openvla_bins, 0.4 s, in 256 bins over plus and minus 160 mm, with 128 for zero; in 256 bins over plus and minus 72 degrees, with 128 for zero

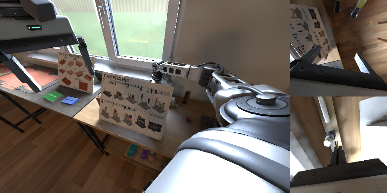R 77 -26 712, 0 75 66, -35 62 -70, 3. L -202 -49 247, 0 75 66, -76 43 -48, 110. Base. Head -40 41. Camera 536, 0 -75 -66

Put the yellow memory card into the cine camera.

169 132 63 128 128 128 0 128 128 128 128 128 128 255 128 128 128 128 128
